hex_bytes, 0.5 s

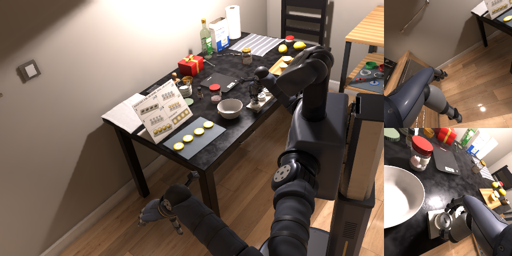R 192 1062 1553, 1 100 -9, -16 9 98, 43, tips 15 16 124, 24 74 125, 6 75 125, -10 41 64, -22 39 59. L -217 847 621, 0 100 0, 85 0 -53, 96, tips 15 12 123, 21 -106 124, 4 -106 125, -13 -107 122, -28 -104 102. Base. Camera 1875, -9 61 78, 99 15 0

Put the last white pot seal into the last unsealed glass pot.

8047F28396FA7F87FE92B80080080080080080080080080080080080080A8017F4800800800800800800000800800800800800800800800800800800800800800800800800800
